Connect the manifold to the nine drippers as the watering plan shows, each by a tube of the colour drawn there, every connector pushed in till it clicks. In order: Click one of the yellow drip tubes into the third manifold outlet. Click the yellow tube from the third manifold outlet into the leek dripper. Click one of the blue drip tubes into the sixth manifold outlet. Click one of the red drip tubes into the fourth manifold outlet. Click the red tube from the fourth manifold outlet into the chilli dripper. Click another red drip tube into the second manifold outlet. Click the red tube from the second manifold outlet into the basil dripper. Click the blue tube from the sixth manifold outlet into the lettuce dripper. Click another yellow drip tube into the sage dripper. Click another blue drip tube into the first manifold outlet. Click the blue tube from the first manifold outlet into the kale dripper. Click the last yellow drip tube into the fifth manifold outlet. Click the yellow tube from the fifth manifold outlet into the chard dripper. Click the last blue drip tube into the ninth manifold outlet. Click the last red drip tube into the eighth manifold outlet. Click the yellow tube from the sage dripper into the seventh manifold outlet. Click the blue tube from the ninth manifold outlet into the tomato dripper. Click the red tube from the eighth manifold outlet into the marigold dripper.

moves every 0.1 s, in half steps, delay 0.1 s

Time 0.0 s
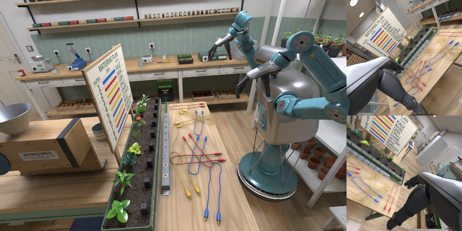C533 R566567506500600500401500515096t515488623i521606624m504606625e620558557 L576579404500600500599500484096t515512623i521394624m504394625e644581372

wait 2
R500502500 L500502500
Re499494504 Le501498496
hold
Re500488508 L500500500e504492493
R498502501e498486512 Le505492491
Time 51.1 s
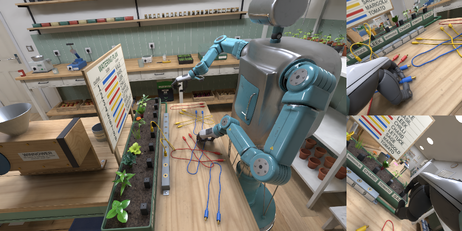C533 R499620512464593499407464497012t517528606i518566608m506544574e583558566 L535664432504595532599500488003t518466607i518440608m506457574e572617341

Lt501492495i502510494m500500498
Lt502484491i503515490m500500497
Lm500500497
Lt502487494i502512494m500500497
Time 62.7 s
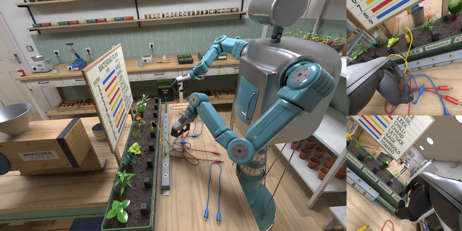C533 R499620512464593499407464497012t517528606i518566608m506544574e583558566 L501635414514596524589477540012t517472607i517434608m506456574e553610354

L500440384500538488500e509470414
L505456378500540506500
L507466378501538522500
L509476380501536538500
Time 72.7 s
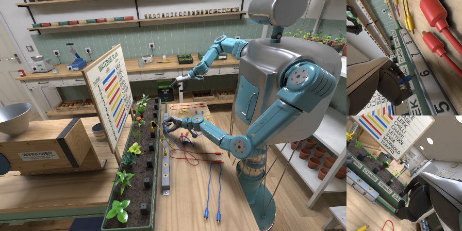C533 R499620512464593499407464497012t517528606i518566608m506544574e583558566 L474646442410536477531518406001t520466606i518443608m506455563e563620371

L506516490t502487494i503512493
L504518490t501485492i503515491
L502520492t502483491i504517489
L502520494t502481489i505519487
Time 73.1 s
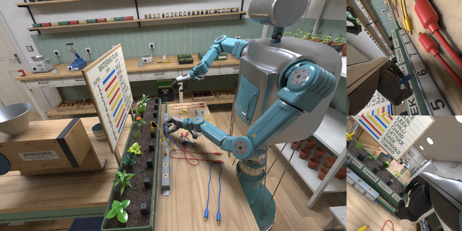C533 R499619512464593499407464497012t517528606i518566608m506544574e583558566 L474647441410536477530518406001t520465606i518443608m506455563e564621370

Lt502479487i505521485
L502514498t502477485i505523483
L502510498i506523483
hold
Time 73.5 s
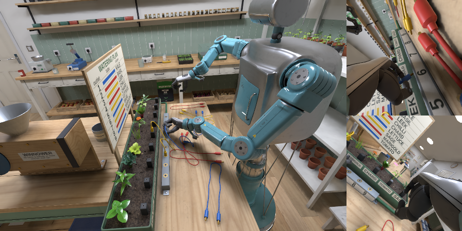C533 R499619512464593499407464497012t517528606i518566608m506544574e583558566 L474647441410536478530518406000t520464605i518443608m506455563e564621370

hold
hold
L502502500
L500496500
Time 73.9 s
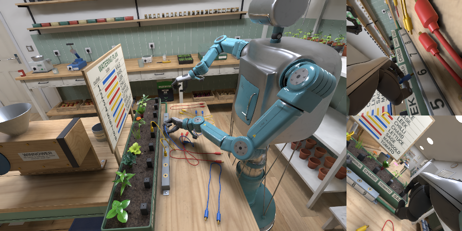C533 R499619512464593499407464497012t517528606i518566608m506544574e583558566 L474647441410537477531518406000t520464605i518443608m506455563e564621370

L500496500
L500496500498500500500t501479487i505522484
L500494500488500494500t500483490i504519487m500499499
L500492500477500485500t500487493i504516490m500499498
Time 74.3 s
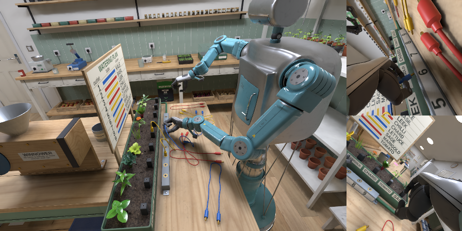C533 R499620512464593499407464497012t517528606i518566608m506544574e583558566 L474646441410537477531516406000t520464605i518443608m506455563e563620369

L500494500469500481500t500490495i503513492
L502498500469500479500t500491496i503512493
L504500500469500479500t500487494i503514491m500501501
L502500500471500481500t500488494i503513492
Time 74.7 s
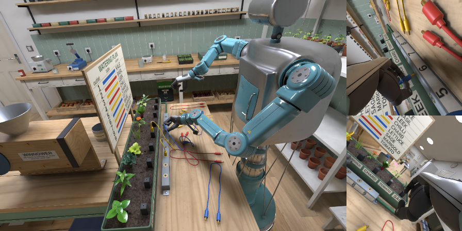C533 R499619512464593499407464497012t517528606i518566608m506544574e583558566 L475645441415542469531493405001t519465606i518443608m506454561e556615370

L500500500482500487500e476480511
Lt501489495i503512493
hold
hold
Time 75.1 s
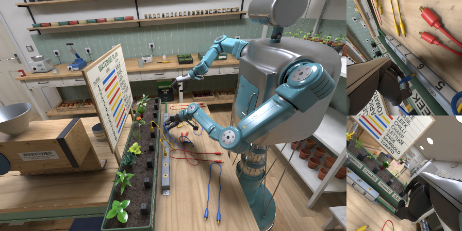C533 R499620512464593499407464497012t517528606i518566608m506544574e583558566 L475645441419545463530478407001t519465605i518443608m506455562e551612372

L500500500506500504500
L500500500514500511500
L500502500516500513500
L498502500514500513500
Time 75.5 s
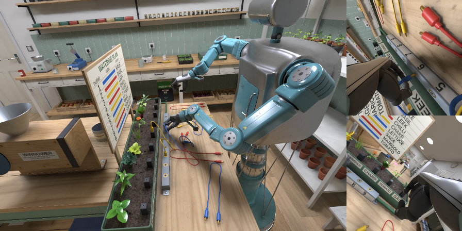C533 R499620512464593499407464497012t517528606i518566608m506544574e583558566 L475645441417544465531483406001t519465606i518443608m506455562e553613371

L498504500510500508500
L500508500
L500510500
L500510500
